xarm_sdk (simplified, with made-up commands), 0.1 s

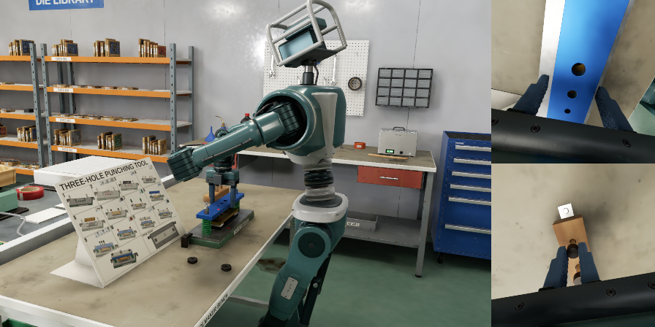R 480 -346 70, 0 0 -100, -100 4 0, 16. L 303 72 102, 0 0 -100, -100 2 0, 68. Base. Camera -254 1420 561, 32 -92 -21, -94 -34 2
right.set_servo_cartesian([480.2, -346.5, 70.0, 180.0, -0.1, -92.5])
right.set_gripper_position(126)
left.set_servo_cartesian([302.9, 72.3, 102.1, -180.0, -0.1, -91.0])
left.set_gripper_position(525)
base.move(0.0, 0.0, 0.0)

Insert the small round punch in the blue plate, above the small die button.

right.set_servo_cartesian([480.2, -346.5, 80.0, 180.0, -0.1, -92.5])
right.set_gripper_position(2)
left.set_servo_cartesian([302.9, 72.4, 120.1, -180.0, -0.2, -91.0])
